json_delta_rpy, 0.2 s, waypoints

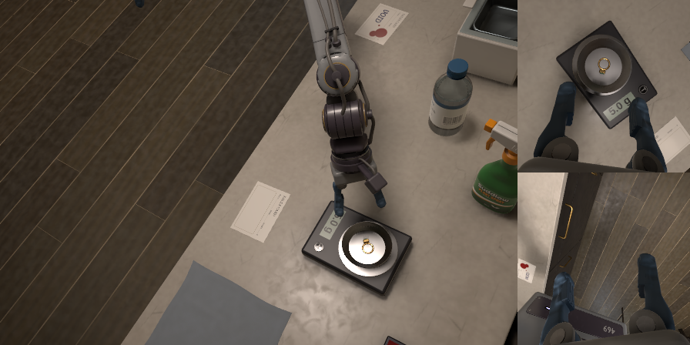R 308 13 330, 2 12 -99, 61 -79 -8, 72. L 464 530 130, 34 29 -89, 65 -76 0, 60. Base. Camera 793 718 926, -32 -42 -85, -53 82 -21

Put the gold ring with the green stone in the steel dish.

{"right": {"position": {"x": -0.1, "y": -0.1, "z": 0.1}}, "left": {"position": {"x": -19.0, "y": -15.3, "z": 23.0}, "rotation": {"roll": 0.0, "pitch": 0.4, "yaw": 0.1}}}
